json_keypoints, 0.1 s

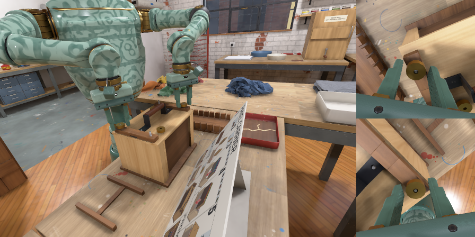R 454 -129 203, -1 0 -100, -8 -100 0, 37. L 467 127 204, 1 -1 -100, -19 -98 0, 38. Base. Camera 962 -253 457, -73 51 -46, 60 80 -7
{"right": {"points": [455.3, -129.1, 323.1, 456.5, -100.5, 203.1, 451.8, -157.8, 203.1]}, "left": {"points": [466.3, 127.6, 324.2, 461.7, 98.5, 204.3, 472.7, 155.2, 204.1]}, "base": [0.0, 0.0, 0.000]}

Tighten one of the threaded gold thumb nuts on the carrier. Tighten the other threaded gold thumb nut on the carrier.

{"right": {"points": [455.1, -129.6, 322.6, 441.6, -103.2, 202.8, 465.8, -155.4, 202.4]}, "left": {"points": [466.6, 127.0, 324.7, 476.9, 99.4, 204.8, 458.5, 154.2, 204.6]}, "base": [-0.1, 0.0, 0.000]}
